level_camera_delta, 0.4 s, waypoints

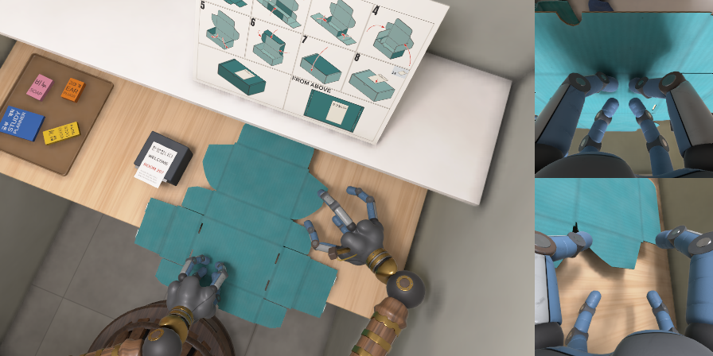R 166 1046 155, -49 50 72, 79 -10 61, 124, tips 0 -72 179, 72 0 179, 0 72 179, -72 0 179. L -164 1114 -5, 22 79 58, -86 44 -26, 30, tips 0 24 178, 25 0 179, 0 -25 179, -25 0 179. Base. Camera 1134, 0 97 22, 100 0 0

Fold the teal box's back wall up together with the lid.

R492502532498507513501t500500500i500500500m500500500r500500500 L500501501500501500504t500504502i501500500m500500500r500500500 B500500501
